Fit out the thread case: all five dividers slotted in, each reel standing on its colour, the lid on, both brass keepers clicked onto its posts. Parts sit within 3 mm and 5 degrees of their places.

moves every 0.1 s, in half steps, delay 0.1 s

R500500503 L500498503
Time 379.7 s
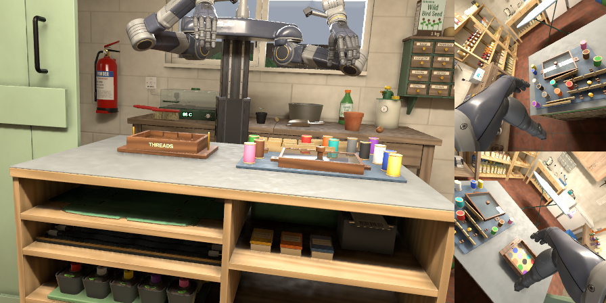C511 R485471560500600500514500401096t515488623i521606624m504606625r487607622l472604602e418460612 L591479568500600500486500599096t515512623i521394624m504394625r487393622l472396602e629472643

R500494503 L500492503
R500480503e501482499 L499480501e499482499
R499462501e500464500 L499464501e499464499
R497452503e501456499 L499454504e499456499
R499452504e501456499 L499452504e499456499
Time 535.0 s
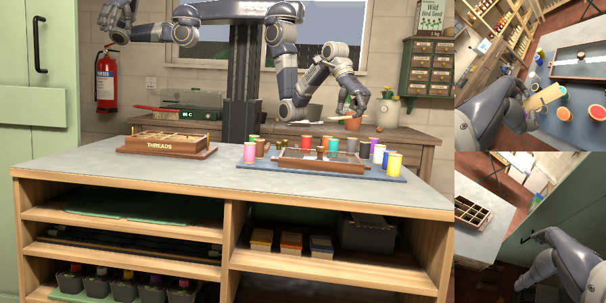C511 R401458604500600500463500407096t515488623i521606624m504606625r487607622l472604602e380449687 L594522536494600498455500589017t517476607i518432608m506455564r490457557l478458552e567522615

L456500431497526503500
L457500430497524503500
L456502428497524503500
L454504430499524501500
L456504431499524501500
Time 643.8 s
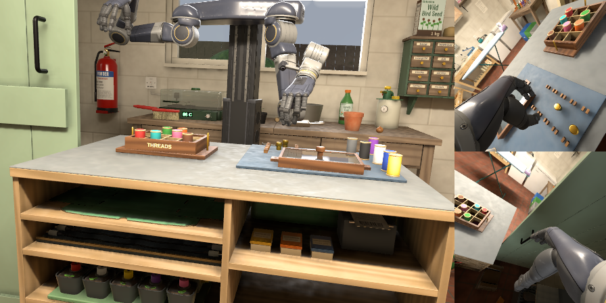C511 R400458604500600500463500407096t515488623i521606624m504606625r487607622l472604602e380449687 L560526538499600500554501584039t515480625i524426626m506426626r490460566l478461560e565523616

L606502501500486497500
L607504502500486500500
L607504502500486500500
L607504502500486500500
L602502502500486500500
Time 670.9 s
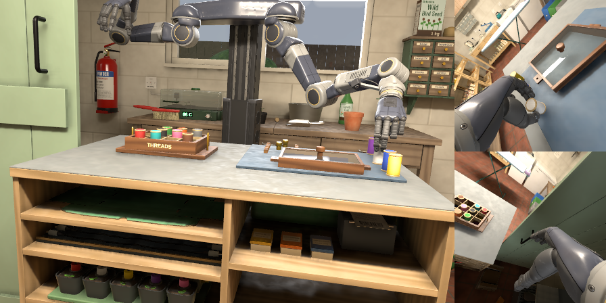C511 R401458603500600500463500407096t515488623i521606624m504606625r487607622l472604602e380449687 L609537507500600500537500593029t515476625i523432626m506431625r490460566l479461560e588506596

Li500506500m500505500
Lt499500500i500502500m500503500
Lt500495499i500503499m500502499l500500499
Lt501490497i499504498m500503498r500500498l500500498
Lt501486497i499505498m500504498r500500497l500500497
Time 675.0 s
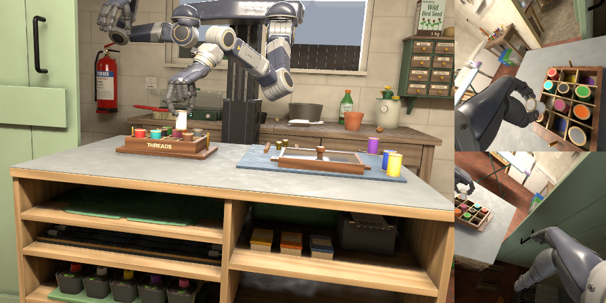C511 R400458604500600500463500407096t515488623i521606624m504606625r487607622l472604602e380449687 L464521513500600501583499555025t515474624i524434625m507433625r490458556l478458551e541497573

L492498503
hold
hold
hold
hold
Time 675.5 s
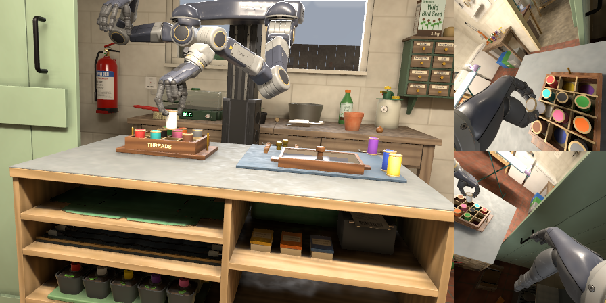C511 R400458604500600500463500407096t515488623i521606624m504606625r487607622l472604602e380449687 L463521513500600500584500555025t515474624i524434625m507433625r490458556l478458551e540497573

L504498501
L506498500
hold
hold
hold
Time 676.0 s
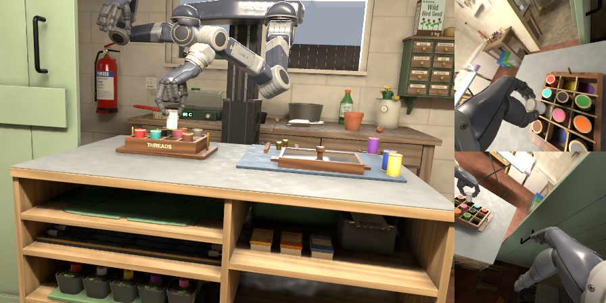C511 R400458604500600500463500407096t515488623i521606624m504606625r487607622l472604602e380449687 L463521513500600500584500555025t515474624i524434625m507433625r490458556l478458551e540497573

L504526501
L504552501
L503562503
L501556501
L501542501t502488497r500499500
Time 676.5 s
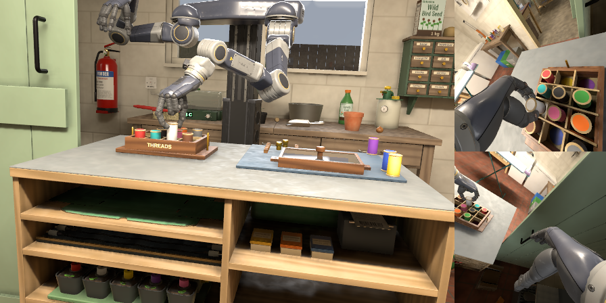C511 R400458604500600500463500407096t515488623i521606624m504606625r487607622l472604602e380449687 L463533513500600500584500555025t515474624i524434625m507433625r490458556l478458551e541501577

L504524501
L503510503
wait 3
Lt500494498i500503499m500503499
Lt500499500i500500501m500501500
Lt500501500i500498500m500498500
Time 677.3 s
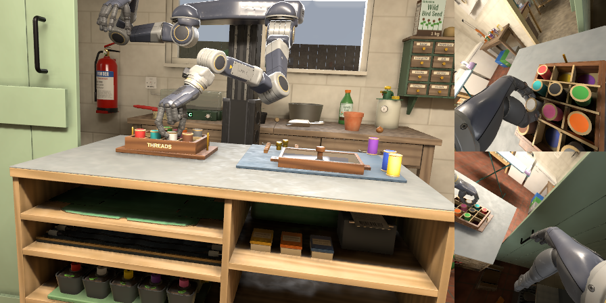C511 R400458604500600500463500407096t515488623i521606624m504606625r487607622l472604602e380449687 L463536513500600500584500555028t516475624i524433626m507433625r490457556l478458551e541502578

Lt500502500i500497500m500497500
Lt500503500i500496499m500496500
Lt500505500i500494500m500495500r500501502l500501501
Lt499504500r500503503l501503503
Lr500502506l501502505
Lr500501504
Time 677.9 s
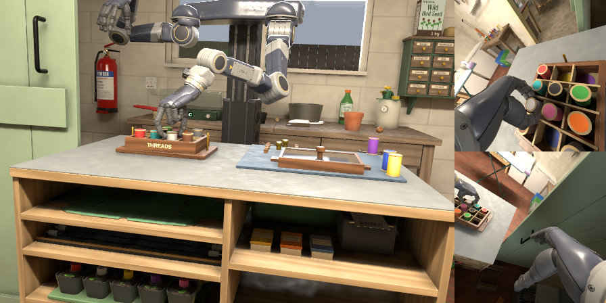C511 R400458604500600500463500407096t515488623i521606624m504606625r487607622l472604602e380449687 L463536513500600500584500555039t515480624i524426626m507427625r490460561l479461555e541502578

Ll500500502
L504482501r500500502l500500502
L506452500r500500502
L524434496499492499500m500499500r500500502
L557442491499482499500r500500502l501500502
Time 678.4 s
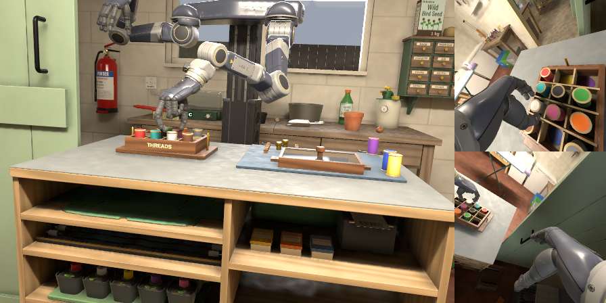C511 R400458604500600500463500407096t515488623i521606624m504606625r487607622l472604602e380449687 L465528513500600500582500557039t515481624i524426626m507426625r490460563l478461557e541501576

L586462484500472500500r500500502e542510503
L603486481501468501500r500500502e550518512
L609500481501466501500l500500501
L607502479500466500500
L605502479501466499500
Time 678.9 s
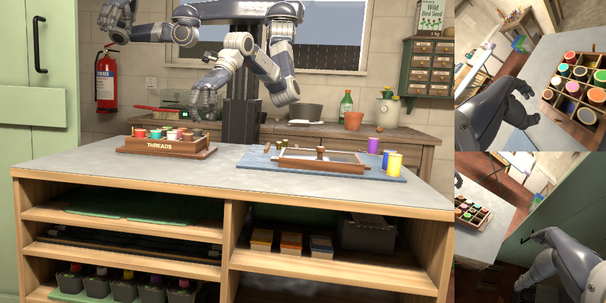C511 R401458604500600500463500407096t515488623i521606624m504606625r487607622l472604602e380449687 L491524508500600500562501578040t515481624i524426626m507426625r490460566l479461559e554506581

L606504481501464499500
L606504481500464500500
L606502481499466499500
L607502479499466499500
L607504479500466500500
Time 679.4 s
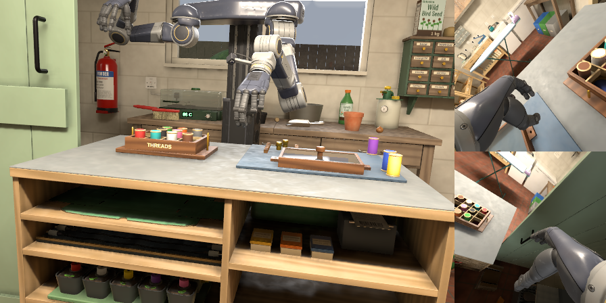C511 R400458604500600500463500407096t515488623i521606624m504606625r487607622l472604602e380449687 L520525502500600500533500594040t515481624i524426626m507426625r490460566l479461559e561511587

L607502479500466500500e527500507
L606502481501466499500
L606502481501466499500
L606502481500464500500
L606502481499464499500
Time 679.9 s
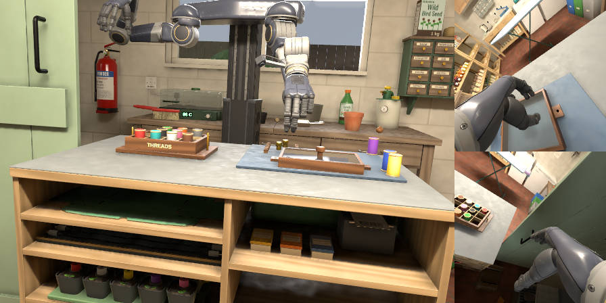C511 R401458604500600500463500407096t515488623i521606624m504606625r487607622l472604602e380449687 L552526496500600500497500600040t515481624i524426626m507426625r490460566l479461559e567511589

L605502479499466499500
L605502479500466500500
L606502481500466500500
L606502481499466499500e525480486
L606502481499464499500e528476483
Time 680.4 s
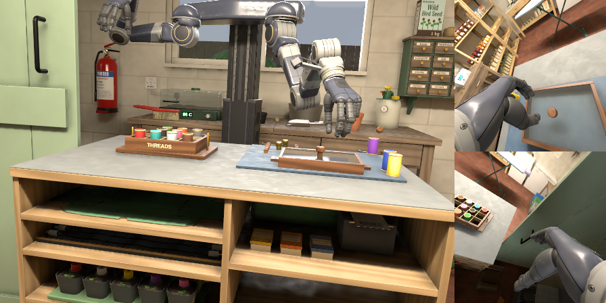C511 R401458603500600500463500407096t515488623i521606624m504606625r487607622l472604602e380449687 L581527490500600500465500594040t515481624i524426626m507426625r490460566l479461559e572507587

L606502481499464499500
L605502479499466499500
L596502482500470500500
L578500487500474500500
L551500491500482497500
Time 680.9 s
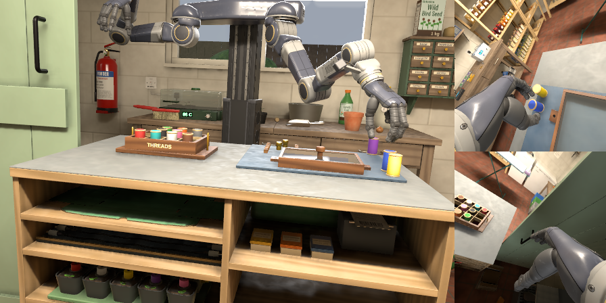C511 R401458603500600500463500407096t515488623i521606624m504606625r487607622l472604602e380449687 L606527485500600500440499580040t515481624i524426626m507426625r490460566l479461559e578499581

L521498498
hold
hold
hold
hold
